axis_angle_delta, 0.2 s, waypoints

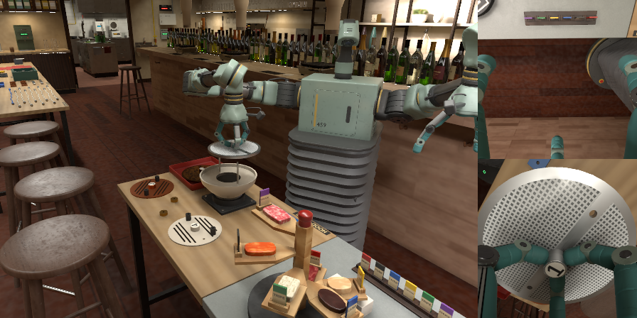R 420 -252 1018, 1 1 -100, 94 -34 0, 18, tips 0 -19 132, 14 8 132, -14 8 132. L 527 364 1141, 0 0 -100, 0 -100 0, 142, tips 0 82 147, 71 -41 147, -71 -41 147. Base. Camera 1375 259 1411, -82 -43 -37, -46 89 0

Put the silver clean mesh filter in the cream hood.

right position: -3.4 -3.8 -1.7; rotation: -0.05 0.12 -0.99 4.2; gripper: 0.4; thumb: 0.0 0.8 -0.5; index: -1.0 -0.6 -0.7; middle: 1.2 -0.8 -0.8
left position: 0.0 0.0 0.0
base: 0.0 0.0 0.0
